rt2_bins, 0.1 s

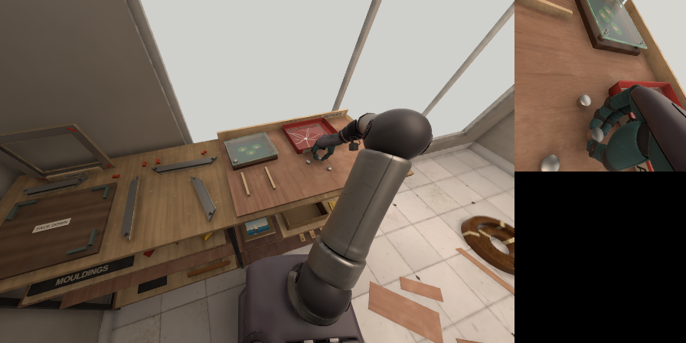R 566 -172 34, 0 0 -100, 45 89 0, 12, tips 16 34 124, 24 61 124, 6 60 125, -10 40 64, -21 39 58. Base. Camera 19 149 610, 64 -3 -77, -5 -100 0

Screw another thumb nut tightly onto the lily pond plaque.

0 132 133 141 128 128 128 255 128 128 128 128 127 128 128 127 128 128 128 127 128 128 127 128 128 128
